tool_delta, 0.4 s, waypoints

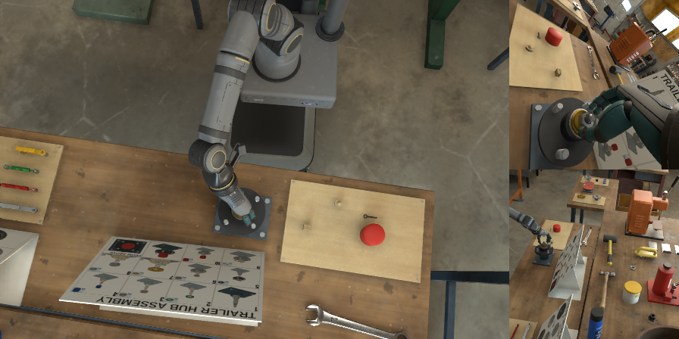R -22 1044 150, 0 100 0, 54 0 -84, 36, tips 12 15 104, 18 64 105, 4 63 106. Base. Camera 1172, 1 97 23, 100 -1 0

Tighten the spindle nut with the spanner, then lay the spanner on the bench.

R500500459500500500501t500499500i500500500m500500500 B500500500
